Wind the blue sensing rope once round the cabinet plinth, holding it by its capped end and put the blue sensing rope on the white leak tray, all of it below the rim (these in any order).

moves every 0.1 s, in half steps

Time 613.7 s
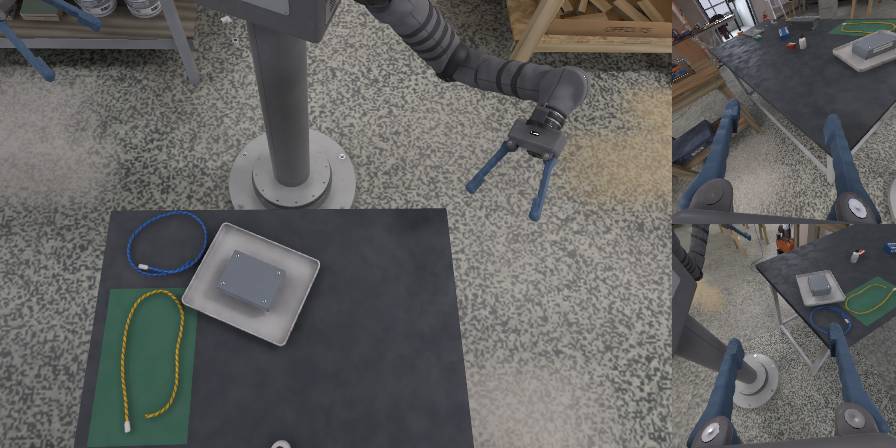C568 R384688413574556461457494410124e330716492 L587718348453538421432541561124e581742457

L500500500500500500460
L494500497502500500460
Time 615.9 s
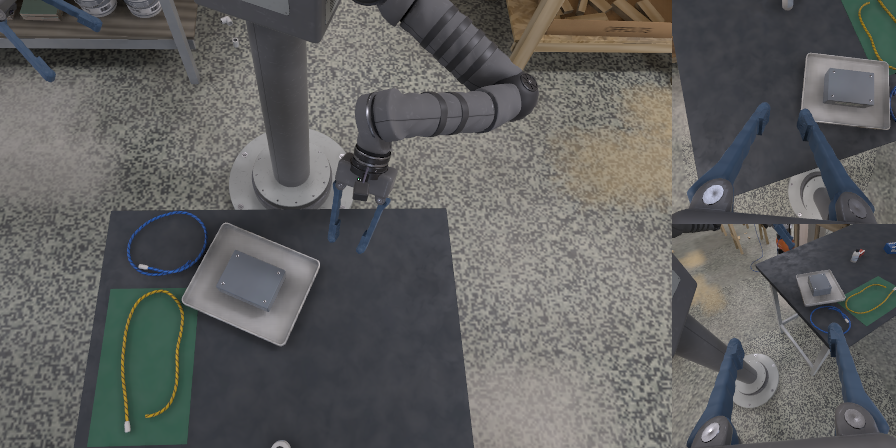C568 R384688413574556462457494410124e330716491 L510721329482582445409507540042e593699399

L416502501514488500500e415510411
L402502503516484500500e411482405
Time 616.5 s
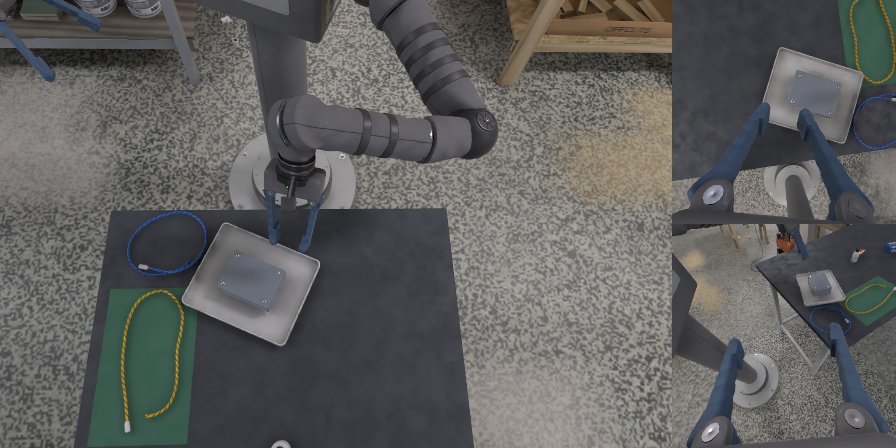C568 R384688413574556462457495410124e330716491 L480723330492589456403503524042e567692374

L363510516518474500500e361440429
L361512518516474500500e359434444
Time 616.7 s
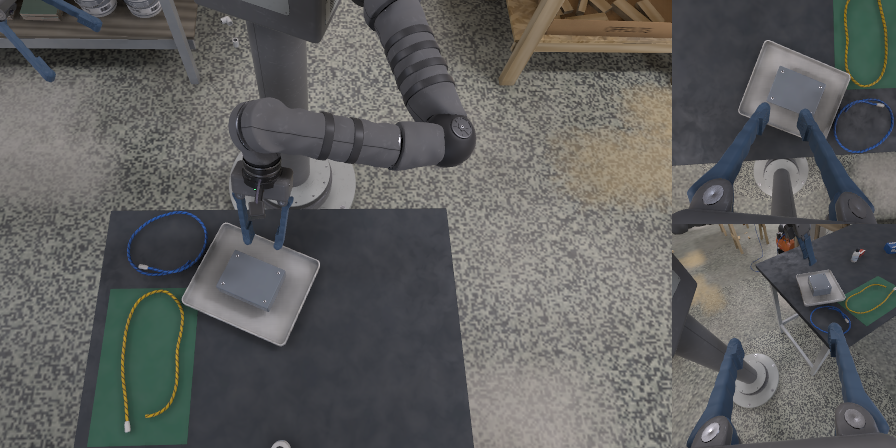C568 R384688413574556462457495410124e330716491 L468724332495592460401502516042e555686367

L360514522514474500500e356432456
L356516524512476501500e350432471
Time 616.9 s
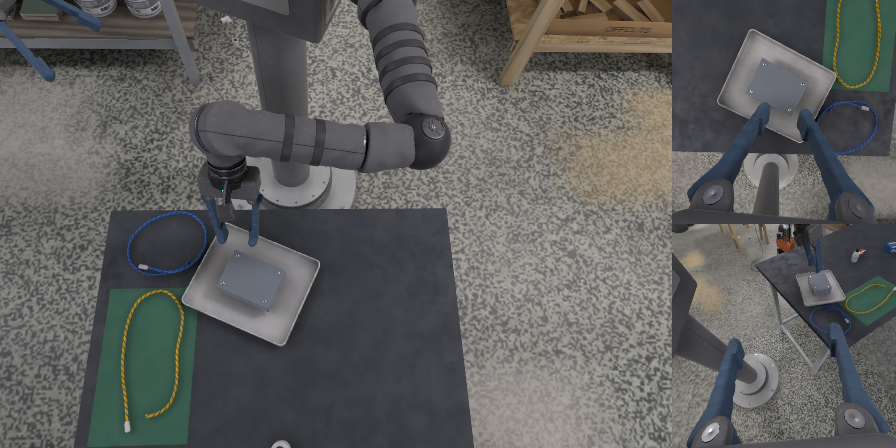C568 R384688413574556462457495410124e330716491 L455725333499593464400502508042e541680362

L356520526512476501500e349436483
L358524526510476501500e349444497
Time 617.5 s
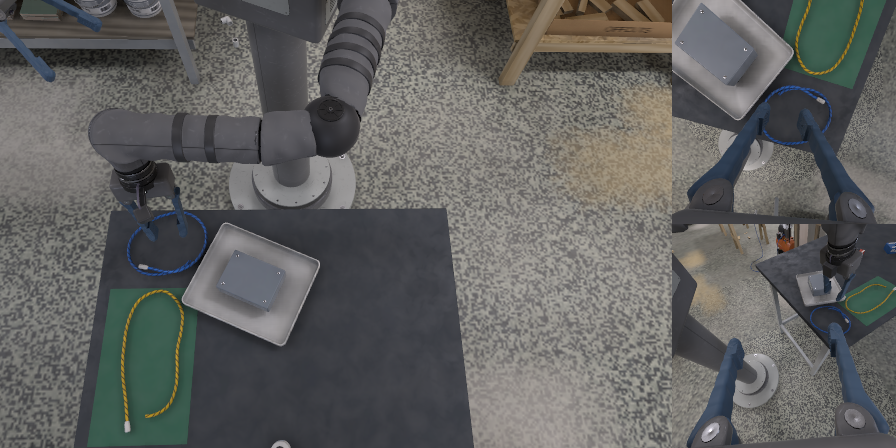C568 R384688413574556462457495410124e330716491 L420733339507596473401502485042e502670362

L409552516502484504500e407524531
L427556510502486504500
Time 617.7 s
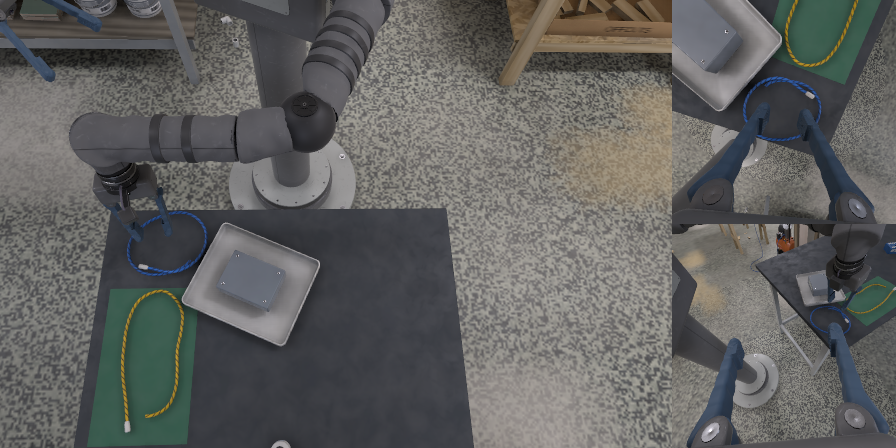C568 R384688413574556462457494410124e330716492 L412737340508596474402502480042e492671365

L448558504502488504500
L466558500501490506500
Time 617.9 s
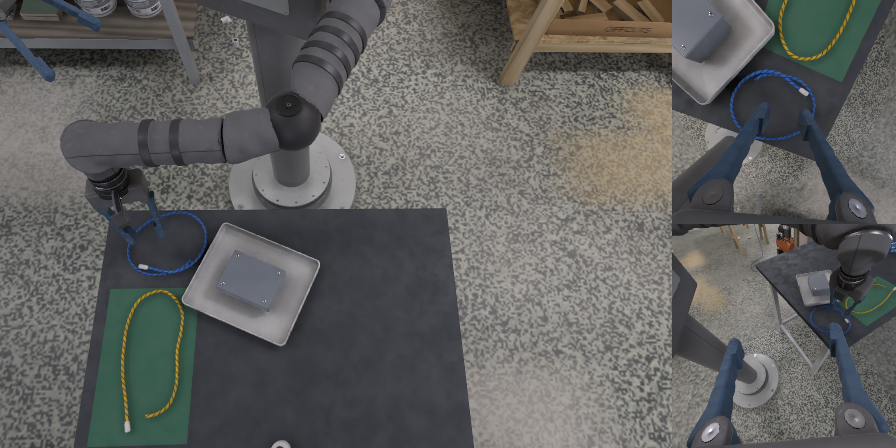C568 R384688413574556461457494410124e330716492 L407743341508597475403502476042e486674367

L481550496
L491538495
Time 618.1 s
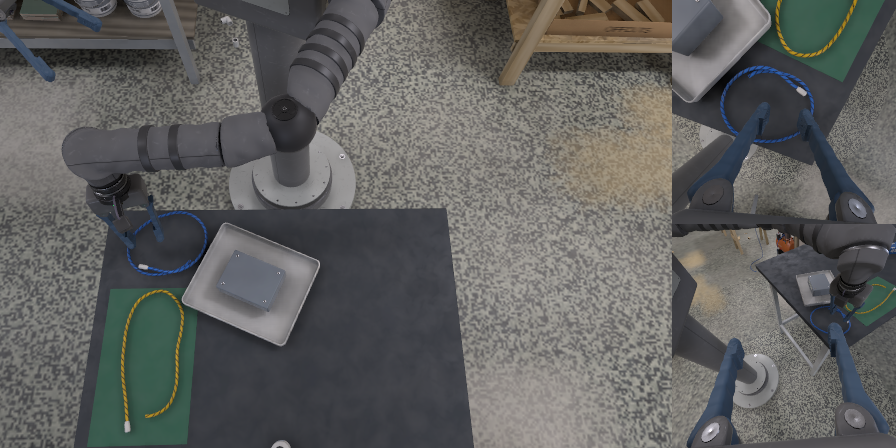C568 R384688413574556461457494410124e330716492 L406746340507597475403501474042e484678368

L498524496
hold
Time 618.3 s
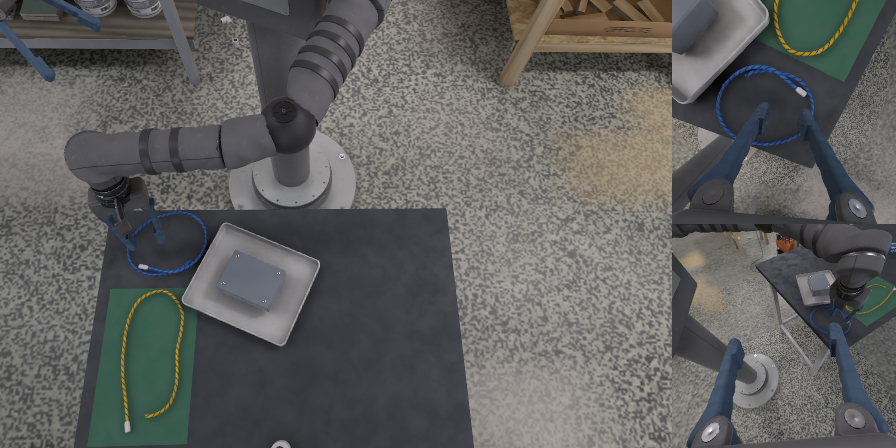C568 R384688413574556461457494410124e330716492 L406749340507597475403500474042e484680369

L500504500500500500500
hold
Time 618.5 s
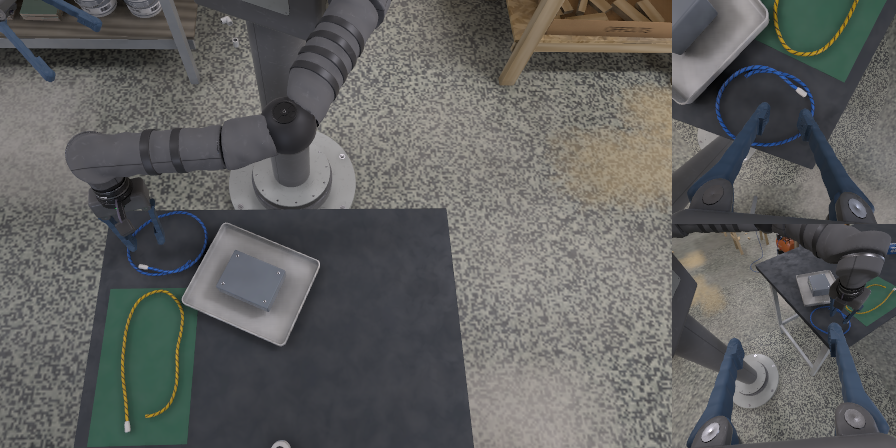C568 R384688413574556461457494410124e330716492 L406749340507597475403500474042e484680369

hold
hold
L500514496506500501500
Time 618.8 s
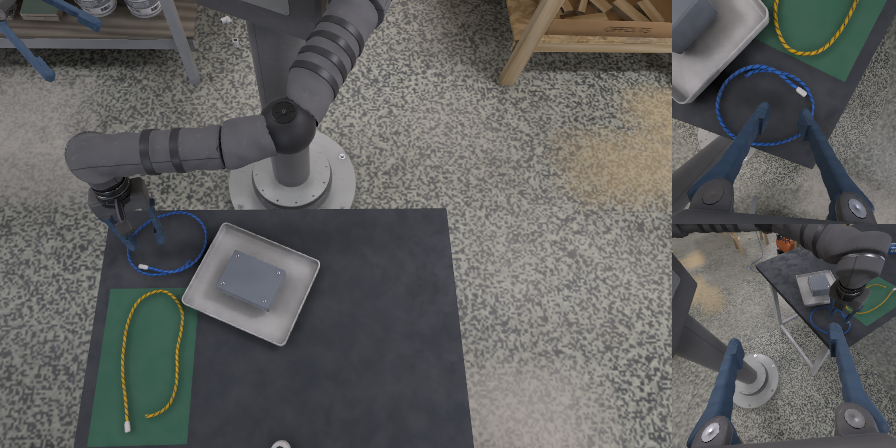C568 R384688413574556461457494410124e330716492 L406749340507597475403500474042e484680369

L497528492514502500500
L497538492518504502500
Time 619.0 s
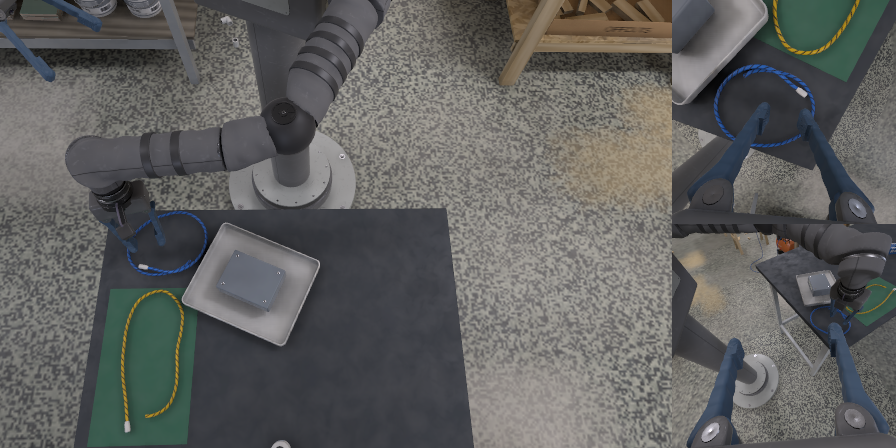C568 R384688413574556461457494410124e330716492 L406751339507597479403501474042e483681369

L495538493519506504500
L493536493517504504500
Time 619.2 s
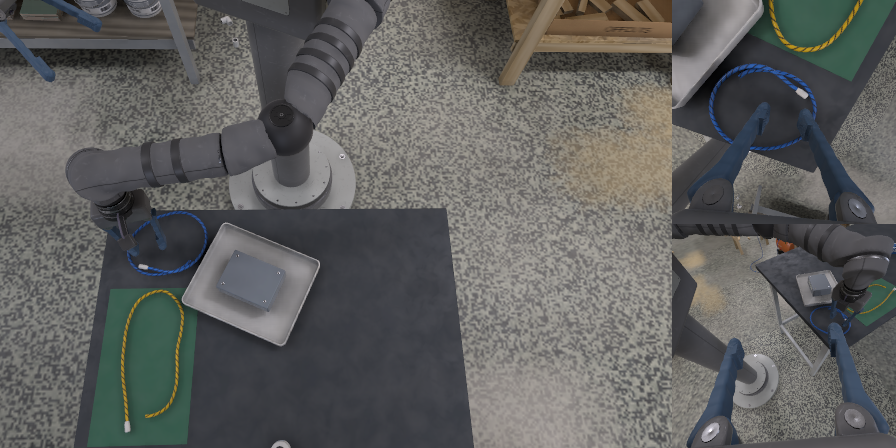C568 R384688413574556461457494410124e330716492 L405755339505599484403501476042e482684370

L493530491517502504500
L489520489
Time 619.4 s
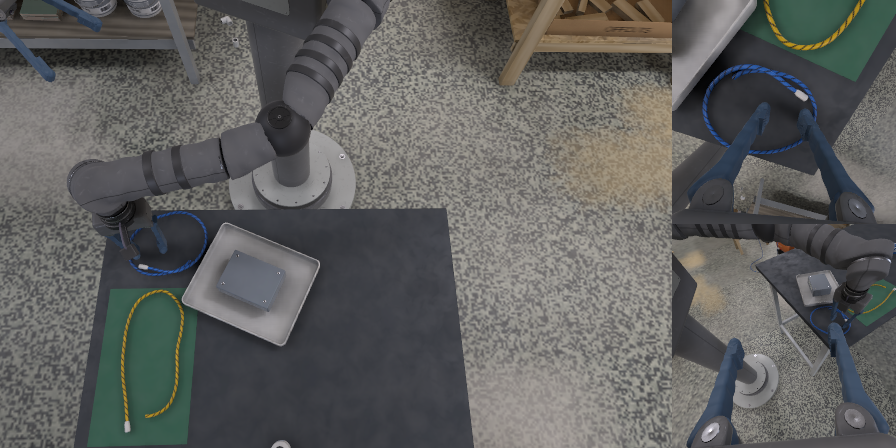C568 R384688413574556461457494410124e330716492 L405757338505599488403502477042e481686371

L486512483506500503500
L482506480502496502500
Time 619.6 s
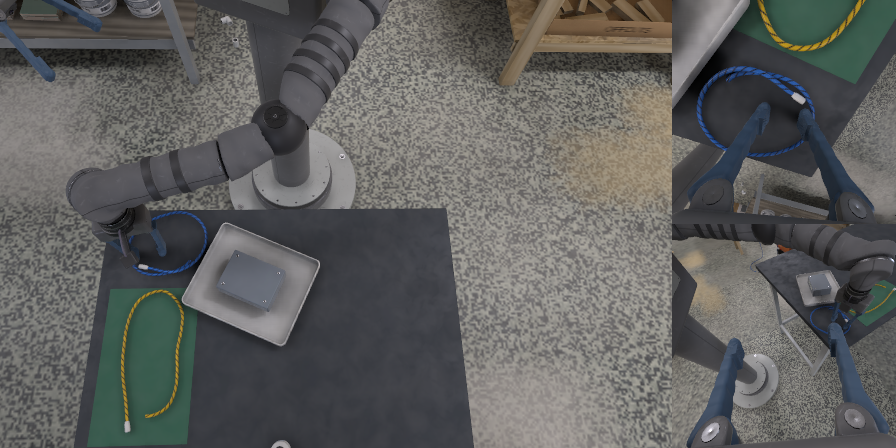C568 R384688413574556461457494410124e330716492 L404759337503600492403501477042e479686372

L483502476500492500500
L487500475498484500500
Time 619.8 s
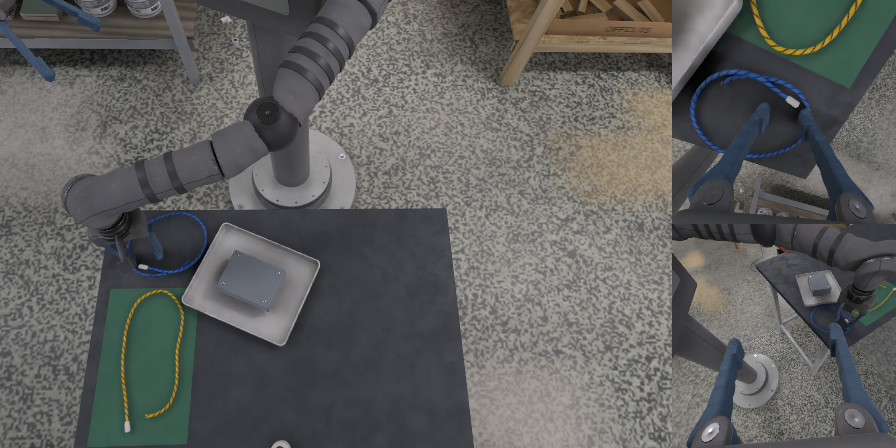C568 R384688413574556461457494410124e330716492 L402759335503600493403501475042e475686374

L491500473498478500500
L495500474496470498500
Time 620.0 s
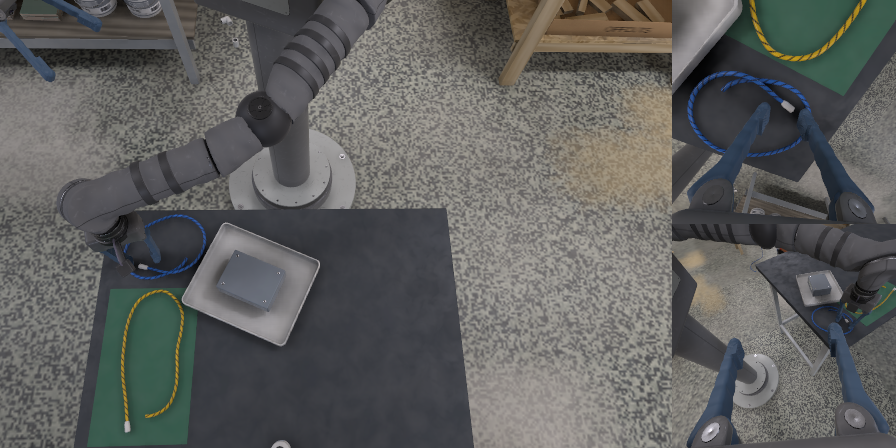C568 R384688413574556461457494410124e330716492 L401759332504600493405501469042e472686376

L500500478492464497500
L506498483489460495500
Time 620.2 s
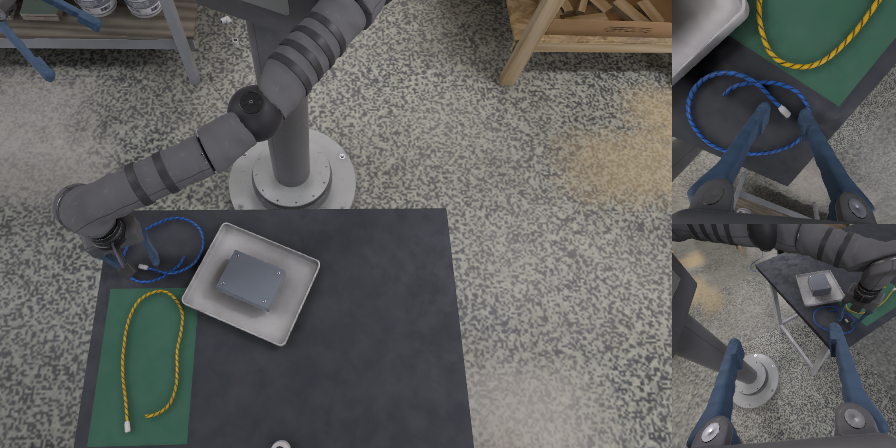C568 R384688413574556461457494410124e330716492 L401759330505600492409502459042e468685379

L513498488487458493500
L513498492487460493500
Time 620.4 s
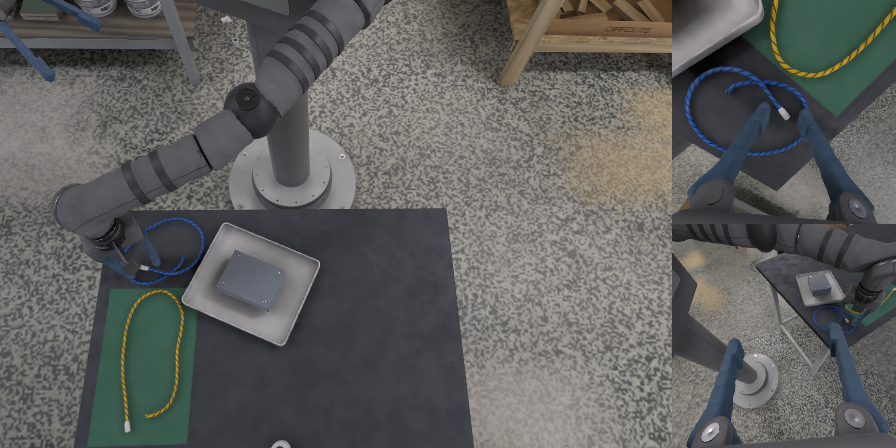C568 R384688413574556461457494410124e330716492 L402759329508599489415501447042e467685380

L512500497489466493500
L508500499493478495500
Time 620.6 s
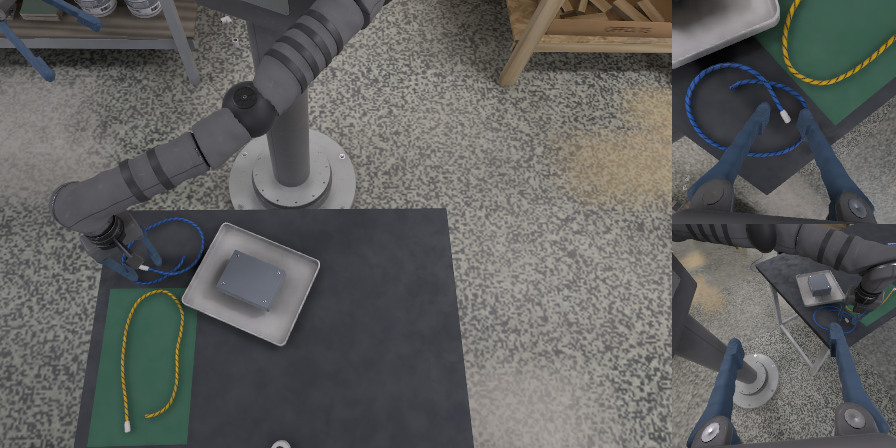C568 R384688413574556461457494410124e330716492 L403759328512598487422501438042e466685380

L504500500
hold
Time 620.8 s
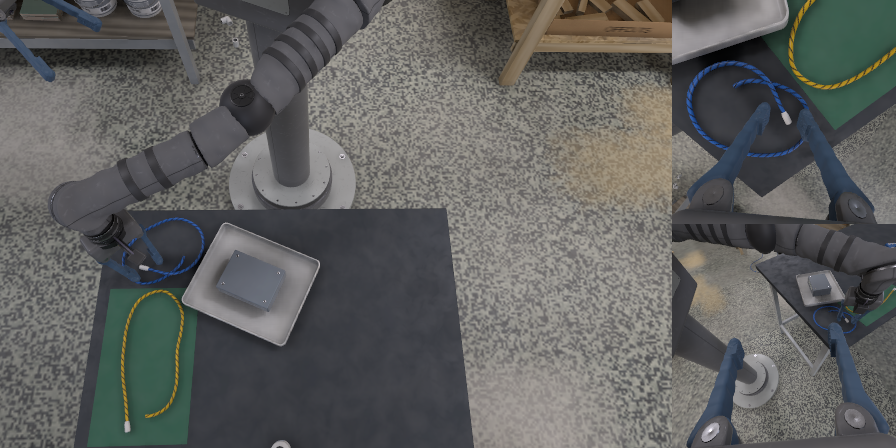C568 R384688413574556461457494410124e330716492 L404759328514598486425501434042e465685381

hold
hold
hold
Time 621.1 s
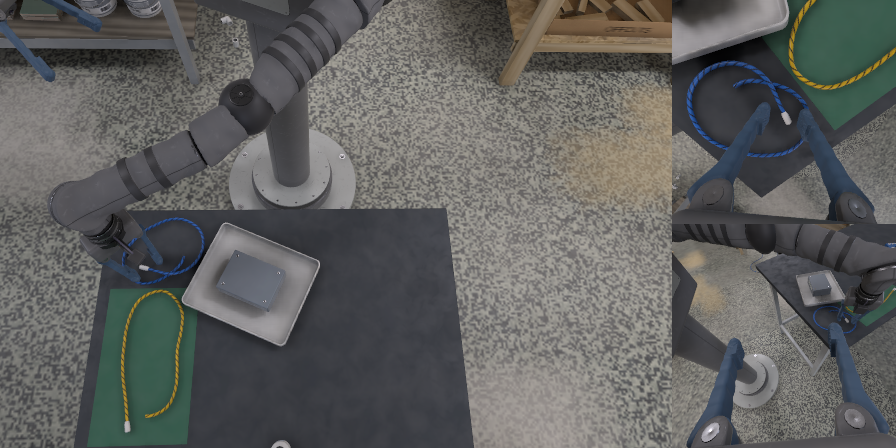C568 R384688413574556461457494410124e330716492 L404759328514598486425501434042e465685381

Le500490498
Le500482498
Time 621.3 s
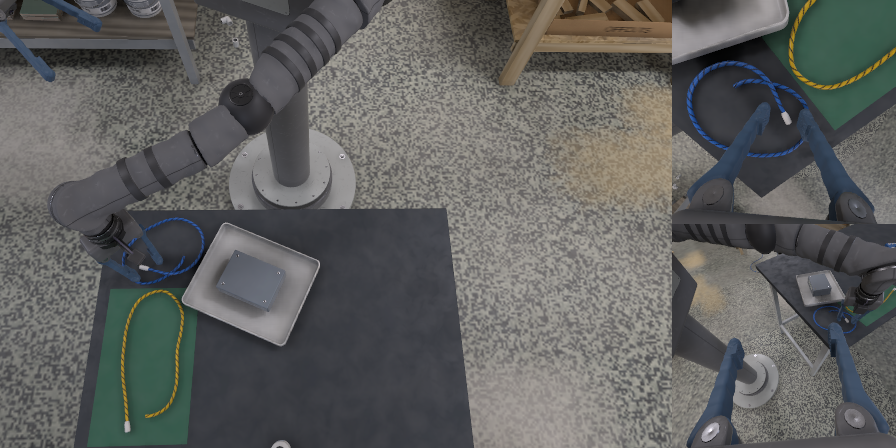C568 R384688413574556461457494410124e330716492 L404759328514598486425501434042e465684381

Le498476498
Le496476500
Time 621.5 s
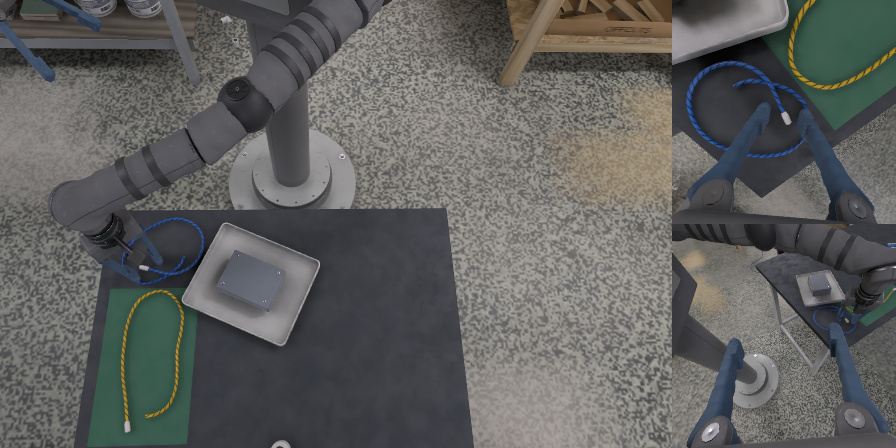C568 R384688413574556461457494410124e330716492 L404759328514598486425501434042e465682381

Le494476501
Le494476503
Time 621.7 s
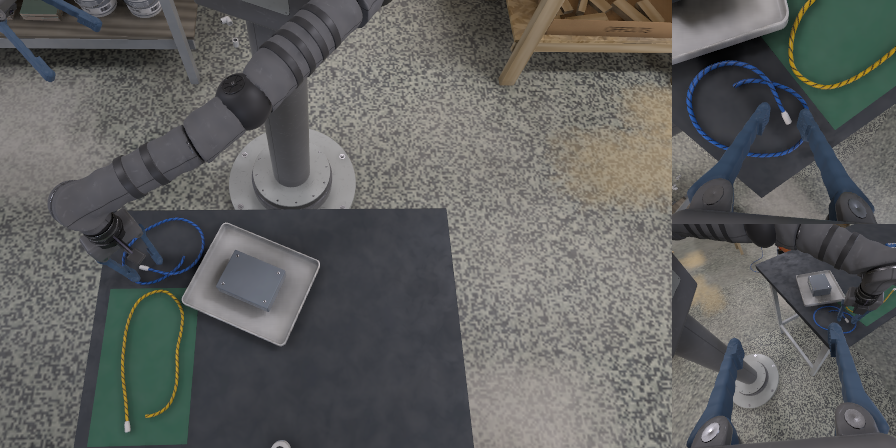C568 R384688413574556461457494410124e330716492 L403759328514598486425501434042e464680381

Le493476505
hold
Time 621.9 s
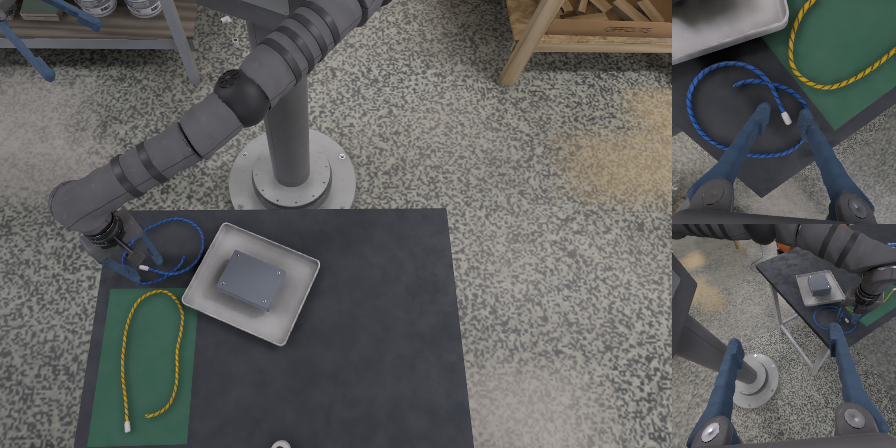C568 R384688413574556461457494410124e330716492 L404759328514598486425501434042e463678382

L500498500498496500492e489484509
L502500496496490496500
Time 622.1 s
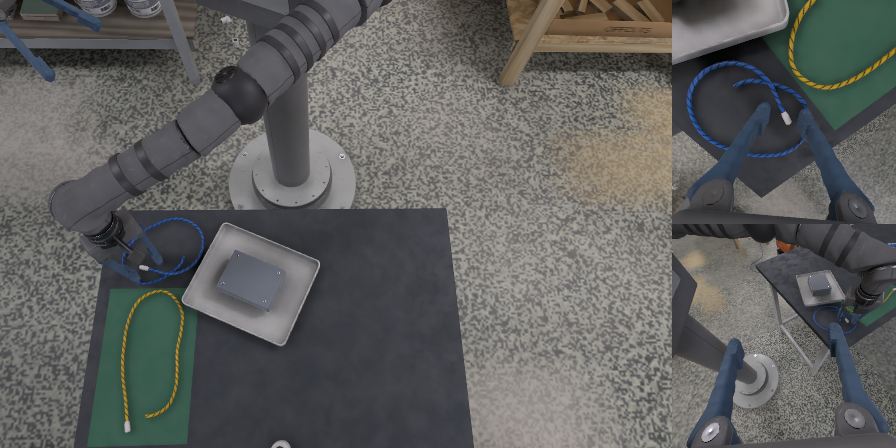C568 R384688413574556461457494410124e330716492 L404759328514598486425501434042e463677382

L503500492493482495500
L501500492491478493500
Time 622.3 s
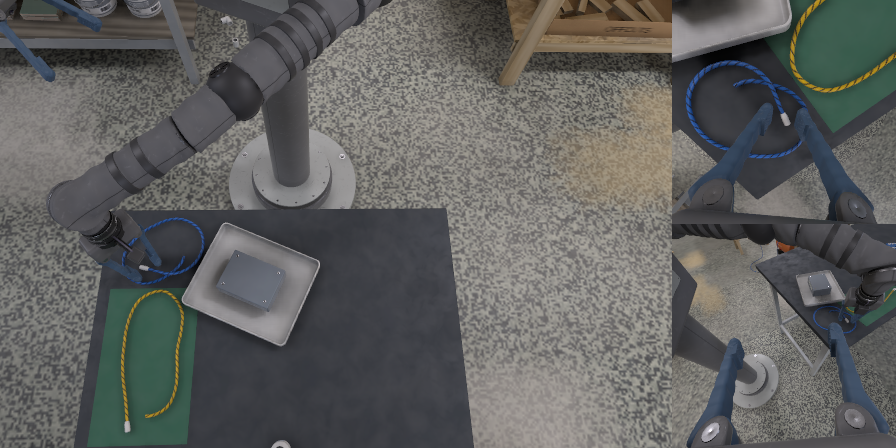C568 R384688413574556461457494410124e330716492 L404759328516597485428501430034e460678385

L503502494491480493500e454550558
L504504498493486495500e469538542
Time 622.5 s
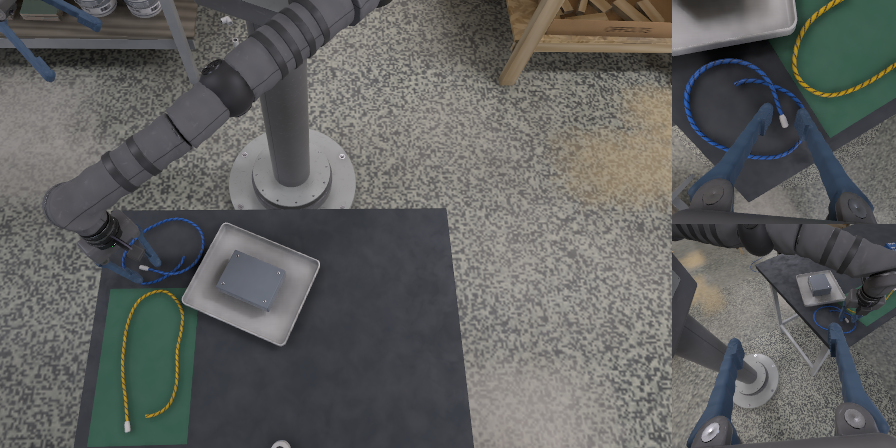C568 R384688413574556461457494410124e330716492 L404759327519597483433500425034e455683390

L504506500
L502508500
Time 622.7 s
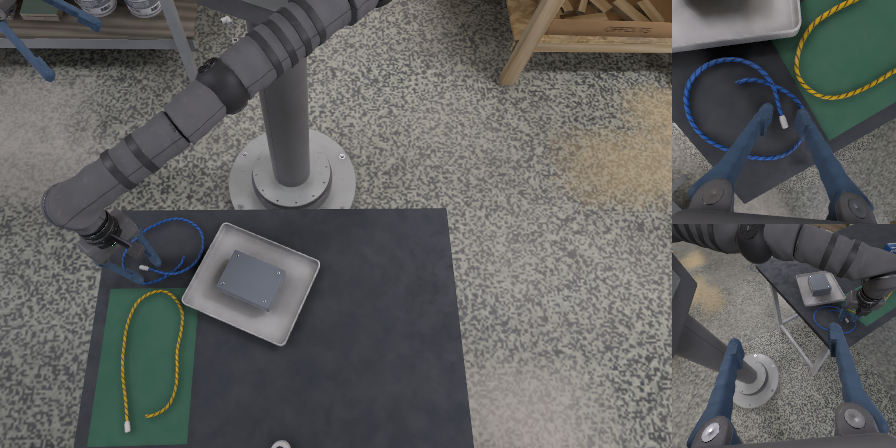C568 R384688413574556461457494410124e330716492 L404759327520596483436500423033e454685392

hold
L502510500
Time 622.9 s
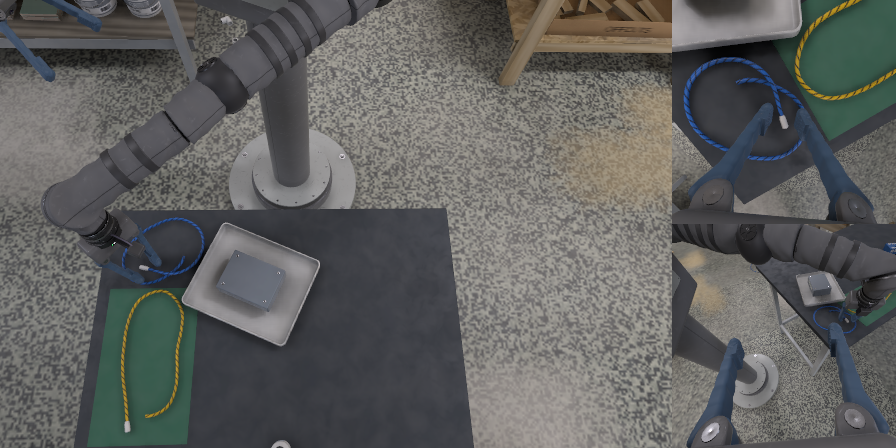C568 R384688413574556461457494410124e330716492 L404759327520596482436500423033e454685392

L502510500500500500500
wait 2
L502510500500500500490
L502510500500500500490
L502508500500500500490
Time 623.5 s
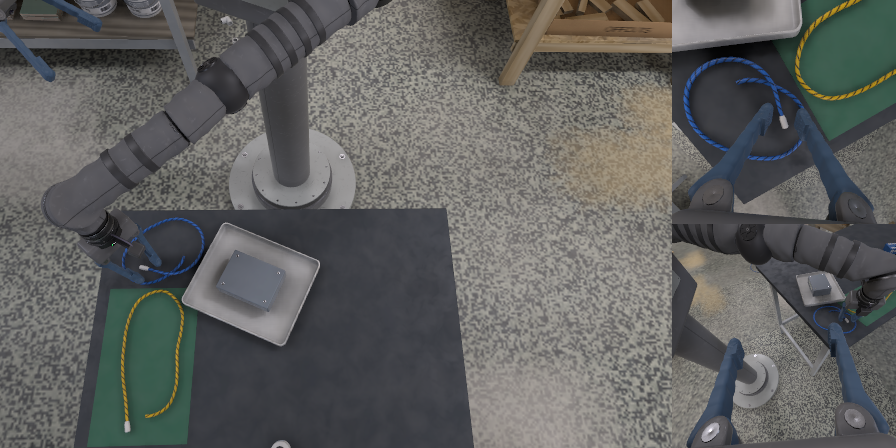C568 R384688413574556461457494410124e330716492 L404759327520596482436500423033e454685392

hold
L500508498498500500482
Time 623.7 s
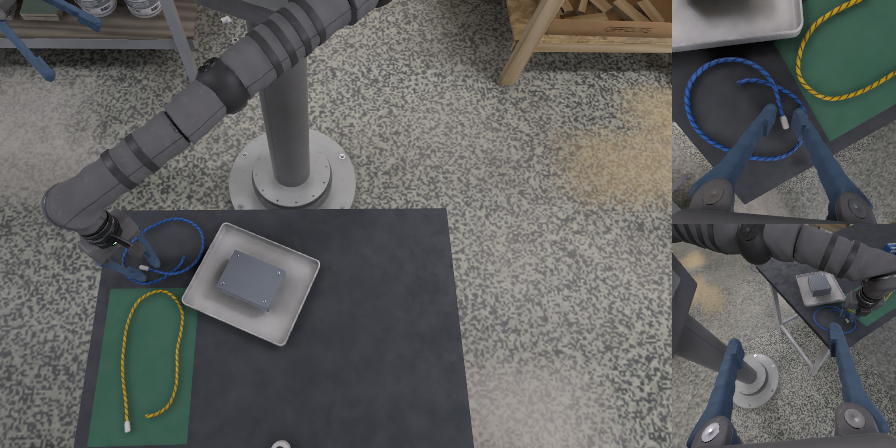C568 R384688413574556461457494410124e330716492 L404759327521596483436500423024e454685392

hold
hold
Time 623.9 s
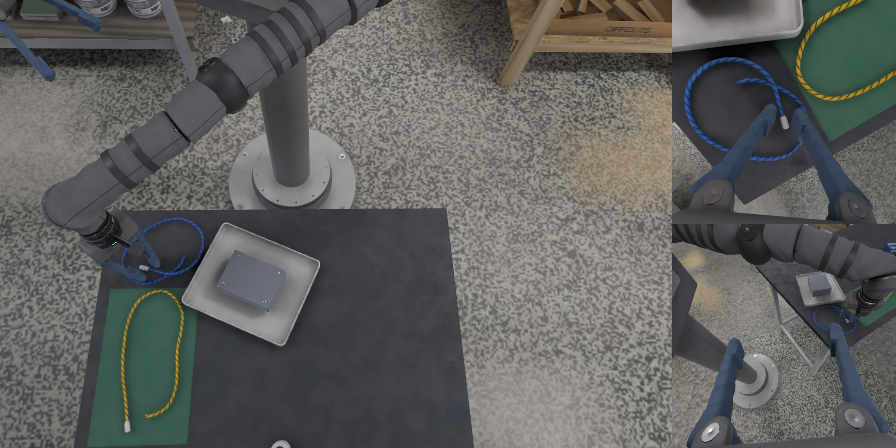C568 R384688413574556461457494410124e330716492 L404759327521596483436500423024e454685392

hold
hold
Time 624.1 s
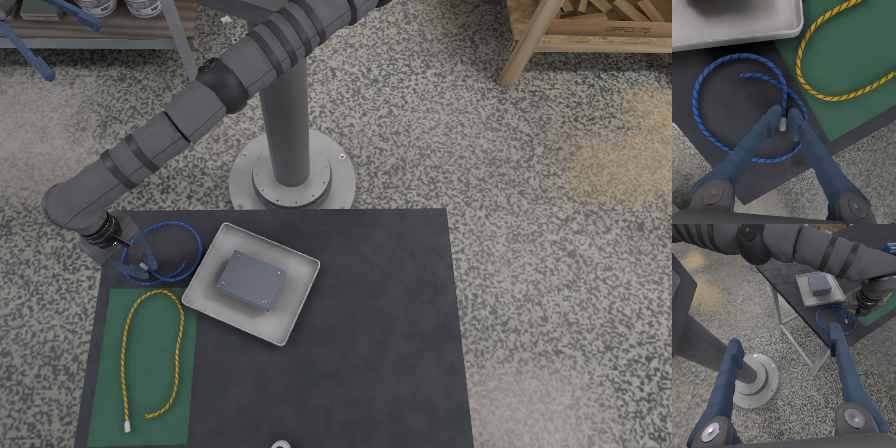C568 R384688413574556461457494410124e330716492 L404760327521596482436500423009e454685392

hold
hold
L500506498500500500497
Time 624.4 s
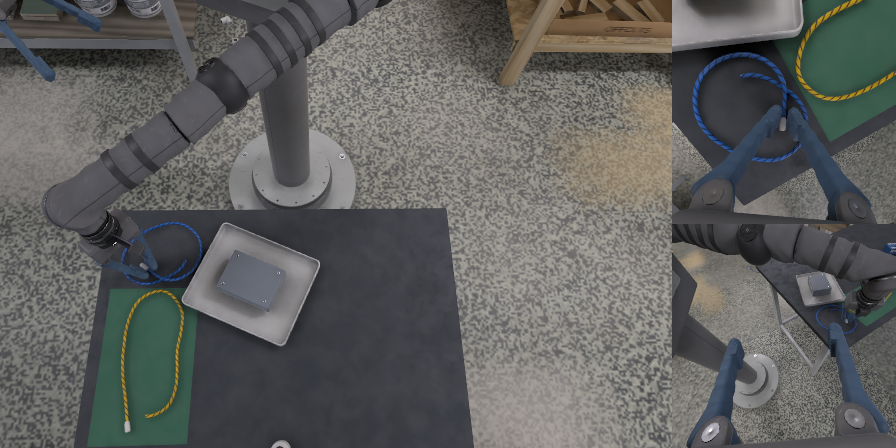C568 R384688413574556461457494410124e330716492 L404760327521596482436500423009e454685392

hold
hold
